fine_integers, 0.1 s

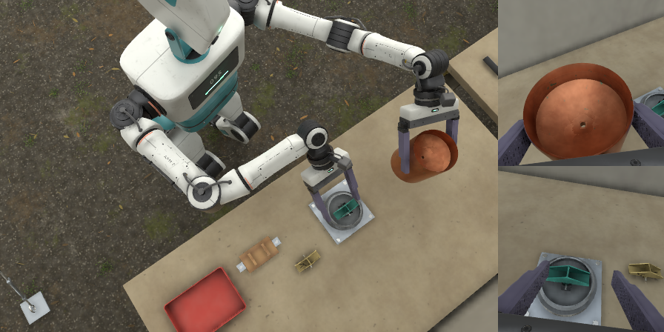R 647 -34 957, 71 -19 -68, -26 -97 0, 96. L 742 184 1049, 64 -46 -62, -58 -82 0, 115. Base. Camera 522 -301 1927, -15 19 -97, 76 65 0
64716,-3443,95660,27695,-3603,12009,9567,74173,18397,104875,24849,-7851,12092,11536,0,0,0

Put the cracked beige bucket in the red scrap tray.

64215,-8439,95850,27624,-3607,12183,9567,74168,18330,105003,24859,-7842,12106,10200,-13,-3,-2
